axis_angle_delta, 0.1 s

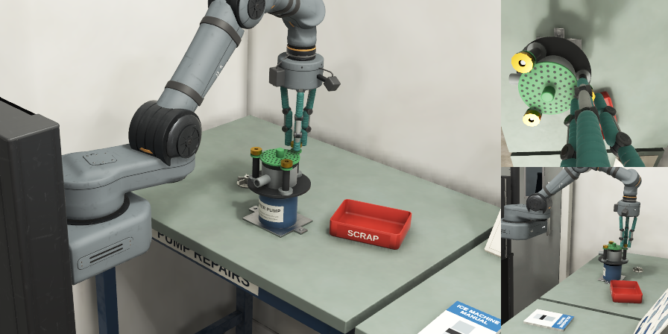R 639 12 183, -1 0 -100, 70 71 0, 23. Base. Camera -686 -1116 912, 66 63 -42, 70 -72 2

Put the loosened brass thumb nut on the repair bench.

position: 0.0 0.0 0.3; rotation: 0.00 0.00 1.00 11.5; gripper: 1.4
base: 0.0 0.0 0.0
